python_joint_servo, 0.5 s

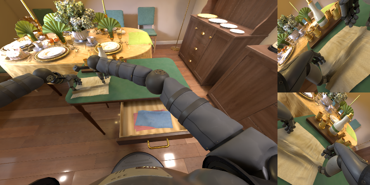R joints 82 -17 -85 45 48 -69 59, 641 186 852, 0 0 -100, 99 14 0, 35, tips 14 22 124, 22 72 126, 3 71 126, -13 72 122, -28 74 109. L joints 81 63 -91 86 73 -43 20, 628 378 816, 4 0 -100, -99 17 -3, 46, tips 15 -16 124, 21 -77 126, 4 -77 126, -13 -77 122, -28 -79 109. Torso joints 589. Base. Head -6 50. Camera 126 -8 1296, 64 -7 -76, -11 -99 0
right.servo_j([1.438, -0.302, -1.477, 0.783, 0.843, -1.212, 1.034])
right.gripper.move(0.035)
right.move_thumb(0.014, 0.022, 0.124)
right.move_index(0.022, 0.072, 0.126)
right.move_middle(0.003, 0.071, 0.126)
right.move_ring(-0.013, 0.072, 0.122)
right.move_little(-0.028, 0.074, 0.109)
left.servo_j([1.407, 1.108, -1.594, 1.506, 1.280, -0.745, 0.351])
left.gripper.move(0.046)
left.move_thumb(0.015, -0.016, 0.124)
left.move_index(0.021, -0.077, 0.126)
left.move_middle(0.004, -0.077, 0.126)
left.move_ring(-0.013, -0.077, 0.122)
left.move_little(-0.028, -0.079, 0.109)
torso.move(0.589)
base.move(0.000, 0.000, 0.000)
head.move(-0.105, 0.871)

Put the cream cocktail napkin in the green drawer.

right.servo_j([1.398, -0.309, -1.492, 0.761, 0.817, -1.177, 1.040])
right.move_thumb(0.015, 0.022, 0.124)
right.move_index(0.021, 0.072, 0.125)
right.move_middle(0.004, 0.072, 0.126)
right.move_little(-0.027, 0.074, 0.109)
left.servo_j([1.405, 1.107, -1.594, 1.504, 1.279, -0.740, 0.351])
left.gripper.move(0.043)
left.move_thumb(0.016, -0.020, 0.124)
left.move_middle(0.004, -0.078, 0.126)
head.move(-0.107, 0.871)
